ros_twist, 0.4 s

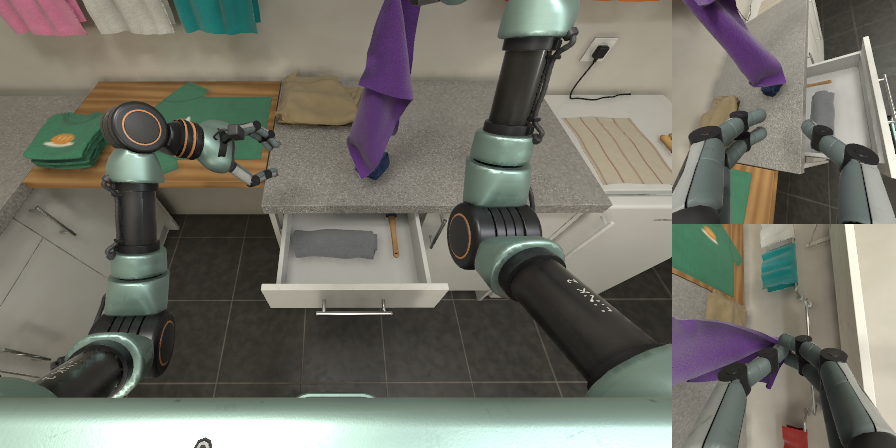R 716 -110 661, 83 47 -30, 34 0 94, 0, tips 0 -4 145, 12 2 146, -12 5 147. L 571 132 400, 40 -66 -63, -87 -5 -50, 38, tips 0 28 146, 12 -27 146, -12 -27 147. Base. Head 0 56. Camera 126 0 829, 55 0 -83, 0 -100 0

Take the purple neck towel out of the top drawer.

right_twist: {linear: {x: 0.000, y: 0.000, z: 0.000}, angular: {x: 0.00, y: 0.00, z: 0.00}}
right_gripper: {position: 0.000}
right_thumb: {thumb_x: 0.000, thumb_y: 0.000, thumb_z: 0.000}
right_index: {index_x: 0.000, index_y: 0.000, index_z: 0.000}
right_middle: {middle_x: 0.000, middle_y: 0.000, middle_z: 0.000}
left_twist: {linear: {x: 0.071, y: -0.064, z: 0.078}, angular: {x: -0.33, y: 0.16, z: -0.09}}
left_gripper: {position: 0.038}
left_thumb: {thumb_x: 0.000, thumb_y: 0.000, thumb_z: 0.000}
left_index: {index_x: 0.000, index_y: 0.000, index_z: 0.000}
left_middle: {middle_x: 0.000, middle_y: 0.000, middle_z: 0.000}
cmd_vel: {linear: {x: 0.000, y: 0.000}, angular: {z: 0.000}}
head: {pan: 0.00, tilt: 0.00}
